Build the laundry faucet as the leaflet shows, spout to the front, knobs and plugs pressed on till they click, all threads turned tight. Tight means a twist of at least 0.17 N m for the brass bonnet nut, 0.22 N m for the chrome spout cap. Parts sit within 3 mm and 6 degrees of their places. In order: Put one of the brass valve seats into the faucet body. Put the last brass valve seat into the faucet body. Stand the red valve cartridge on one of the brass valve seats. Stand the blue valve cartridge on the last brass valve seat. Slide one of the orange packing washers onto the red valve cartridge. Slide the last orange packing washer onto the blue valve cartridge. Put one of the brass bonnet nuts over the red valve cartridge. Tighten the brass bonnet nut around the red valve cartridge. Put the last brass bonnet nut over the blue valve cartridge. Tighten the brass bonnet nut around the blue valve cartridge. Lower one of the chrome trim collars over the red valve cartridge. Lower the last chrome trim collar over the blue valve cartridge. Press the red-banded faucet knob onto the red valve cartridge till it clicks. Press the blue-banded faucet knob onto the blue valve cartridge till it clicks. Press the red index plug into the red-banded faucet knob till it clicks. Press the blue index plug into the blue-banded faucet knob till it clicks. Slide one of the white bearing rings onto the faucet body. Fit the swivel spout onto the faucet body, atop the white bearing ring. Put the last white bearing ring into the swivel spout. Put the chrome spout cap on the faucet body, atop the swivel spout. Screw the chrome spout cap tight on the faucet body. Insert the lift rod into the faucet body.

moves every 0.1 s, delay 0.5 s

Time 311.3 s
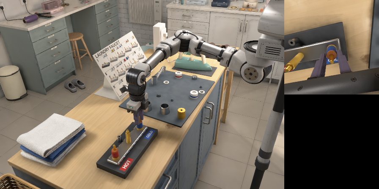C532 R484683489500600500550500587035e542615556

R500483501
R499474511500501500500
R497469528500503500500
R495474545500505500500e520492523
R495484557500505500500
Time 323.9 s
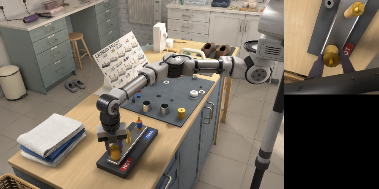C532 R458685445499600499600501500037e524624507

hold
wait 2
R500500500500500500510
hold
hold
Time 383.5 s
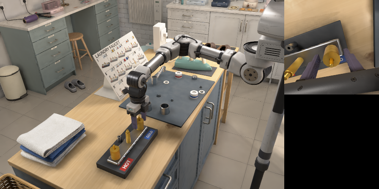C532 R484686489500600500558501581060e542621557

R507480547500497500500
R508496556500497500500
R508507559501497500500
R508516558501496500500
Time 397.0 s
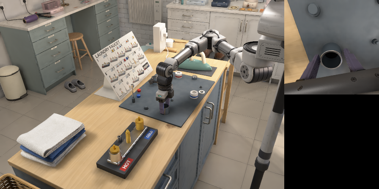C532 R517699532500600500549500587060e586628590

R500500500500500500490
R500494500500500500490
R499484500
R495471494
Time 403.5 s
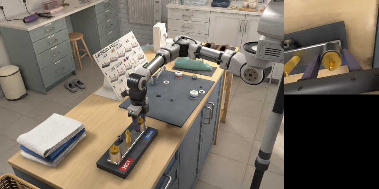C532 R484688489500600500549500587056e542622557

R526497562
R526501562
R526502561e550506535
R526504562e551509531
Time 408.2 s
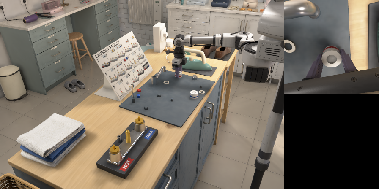C532 R549699625500600500549500587042e632635592

R474483442
R474486441
R474487441
R474487441e460494497
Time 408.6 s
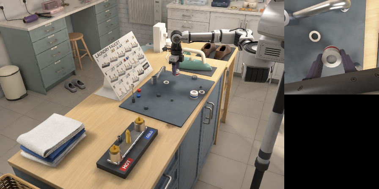C532 R541687609500600501549500587042e629629593

R473488441
R473489441
R473490441
R474491440
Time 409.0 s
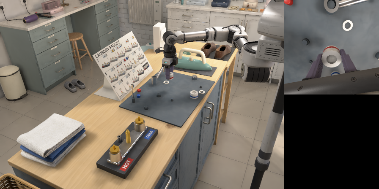C532 R529680585500600500549500587042e618624594

R474491441500500500500
R473492441
R473493440e450495473
R473493441e451497469
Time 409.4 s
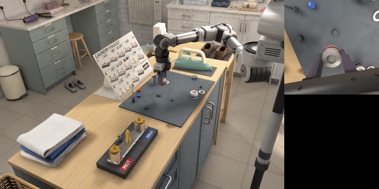C532 R516675559500600500549500587042e599621592

R473493441e452497464
R473494440
R474495440
R474496440
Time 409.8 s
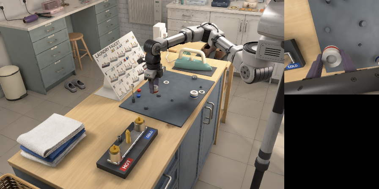C532 R503671534501600500549500587042e576616584

R473496440
R473497440
R473498440500500501500
R473499440
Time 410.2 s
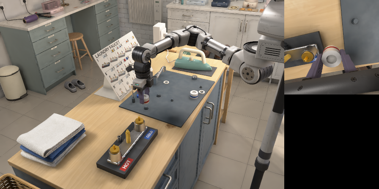C532 R490668508501600500549500587042e554615569

R473501441
R474504445
R477507451
R483508464
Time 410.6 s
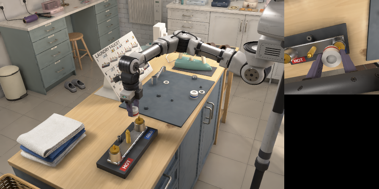C532 R477666482501600500549500587042e537614548

R489509477
R493508489
R497506496
R499503500
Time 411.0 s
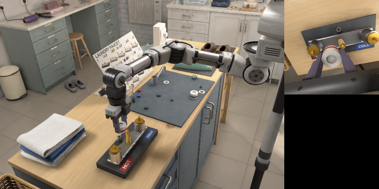C532 R465667457501600500549500587042e527615520

hold
hold
hold
R500501500
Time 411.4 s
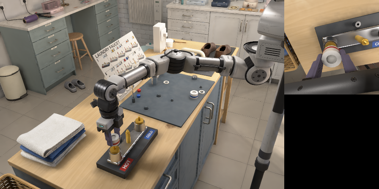C532 R459670445500600500549500587042e525618506

R500502500
R500503500
R500503500
R500503500
R500503500
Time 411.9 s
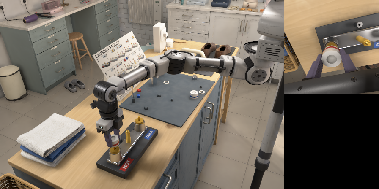C532 R459671445500600500549500587042e525619506

R500503500
R500503500
R500503500
R500503500
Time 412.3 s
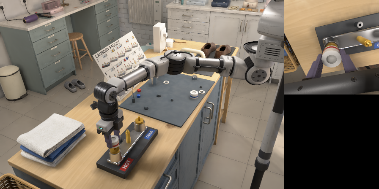C532 R458672445500600500549500587042e525619506

R500504500
R500504500
R500504500
R500504500
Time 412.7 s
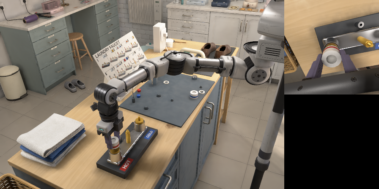C532 R458674445500600500549500587042e525620506

R500505501
R500505500
R500503500
hold
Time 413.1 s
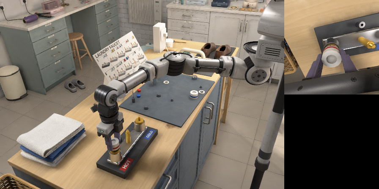C532 R458675445500600500549500587042e525621506

hold
R500504500
R500506500
R500508500
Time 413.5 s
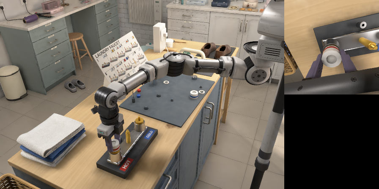C532 R458677445500600500549500587042e525621506

R500510500
R500512500
R500513500
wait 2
R500509500
R500505500
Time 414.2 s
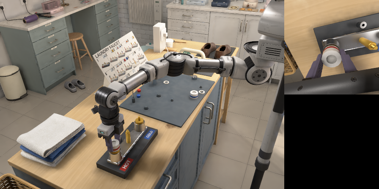C532 R458677445499600499549501587042e525622506

R500501500
R500498500
hold
R500498500
hold
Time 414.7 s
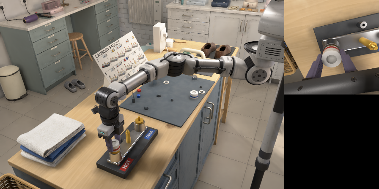C532 R459677445499600499549501587042e525622506

hold
R500498500500500500513
hold
hold
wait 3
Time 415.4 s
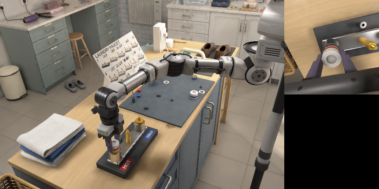C532 R458677445500600500549500587042e525621506

R501495501
R501483501
R509476512
R524478530
R534485545e509489564
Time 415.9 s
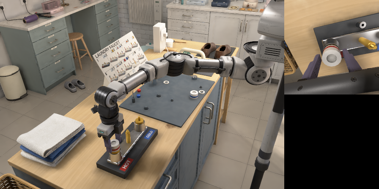C532 R458677445500600500549500587055e525621506

R540491552e515493569
R542496553e521494568
R543498553e525495563
R543500554
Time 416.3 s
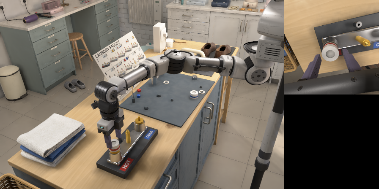C532 R460671447500600500549500587055e525618509

R542503554
R542505554
R543505553
R543506553e547507549
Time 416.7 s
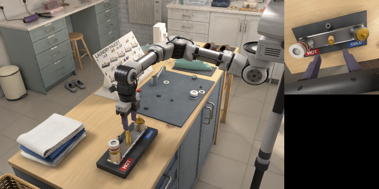C532 R477666467499600500549501587055e533614538

R542507553
R542508553
R542509553
R542510553
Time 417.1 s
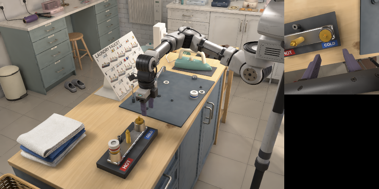C532 R497667489499600500549501587055e549612563

R542511553e569515527
R542512552
R542514552
R541516551500500500500
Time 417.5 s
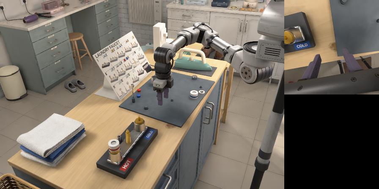C532 R516670511500600500549500587055e572615582

R540519550
R538522548
R534524544
R527524534e544518489
